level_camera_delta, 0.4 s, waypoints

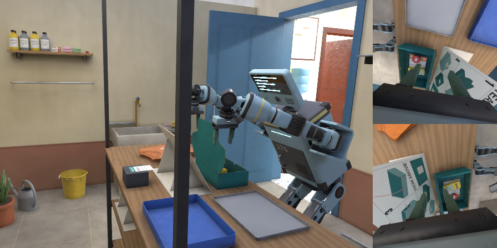R 51 303 1577, 6 98 -16, 93 1 38, 40. L 174 307 1264, -7 99 15, -93 0 -37, 68. Base. Camera 560, 0 18 98, 100 -3 0

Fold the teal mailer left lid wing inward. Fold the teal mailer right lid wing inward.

R503521498500500500486 L501521503500500500458 B500500500
